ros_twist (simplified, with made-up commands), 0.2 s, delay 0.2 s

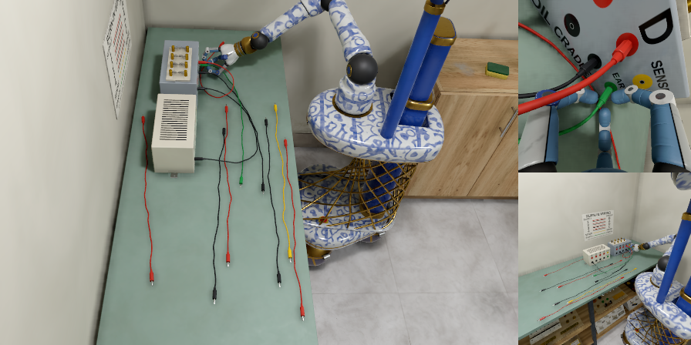R 661 -203 42, 85 9 -51, 34 -84 42, 22, tips 0 -19 133, 16 9 133, -16 10 132. Base. Camera 437 1528 1397, -2 -65 -76, -100 -6 7

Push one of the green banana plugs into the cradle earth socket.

twist: {linear: {x: -0.003, y: -0.001, z: 0.001}, angular: {x: 0.00, y: 0.00, z: 0.00}}
gripper: {position: 0.018}
thumb: {thumb_x: 0.000, thumb_y: 0.017, thumb_z: 0.000}
index: {index_x: -0.011, index_y: -0.008, index_z: -0.002}
middle: {middle_x: 0.013, middle_y: -0.008, middle_z: 0.001}
cmd_vel: {linear: {x: 0.000, y: 0.000}, angular: {z: 0.00}}
